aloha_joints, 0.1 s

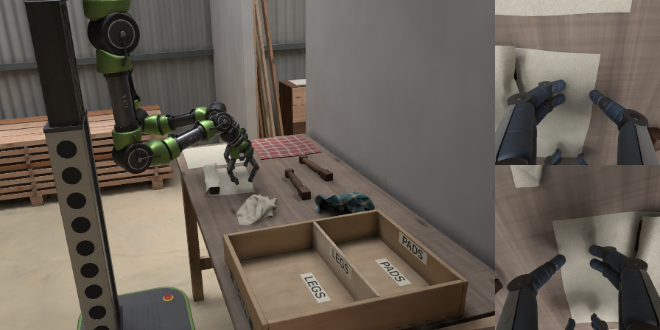R joints -23 -5 107 -21 -67 -148, 476 -96 34, 2 -1 -100, -99 13 -2, 35, tips 0 -27 145, 12 25 146, -12 26 146. L joints -23 -2 104 -12 -62 -163, 500 70 34, 3 0 -100, 99 -12 3, 35, tips 0 26 145, 12 -26 147, -12 -25 146. Torso joints 704. Base. Camera 113 -1650 685, 22 91 -35, 97 -25 -4
[-0.394, -0.029, 1.812, -0.205, -1.081, -2.841, 0.28, 0.000, 0.026, 0.145, 0.012, -0.026, 0.147, -0.012, -0.025, 0.146, -0.402, -0.087, 1.875, -0.375, -1.168, -2.577, 0.28, 0.000, -0.027, 0.145, 0.012, 0.025, 0.146, -0.012, 0.026, 0.146, 0.704, 0.000, 0.000, 0.000]

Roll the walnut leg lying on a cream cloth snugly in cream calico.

[-0.387, -0.017, 1.768, -0.194, -1.065, -2.855, 0.28, 0.000, 0.027, 0.146, 0.012, -0.025, 0.147, -0.012, -0.026, 0.146, -0.397, -0.081, 1.836, -0.370, -1.147, -2.565, 0.28, 0.000, -0.027, 0.146, 0.012, 0.025, 0.146, -0.012, 0.026, 0.146, 0.704, 0.000, 0.000, 0.000]
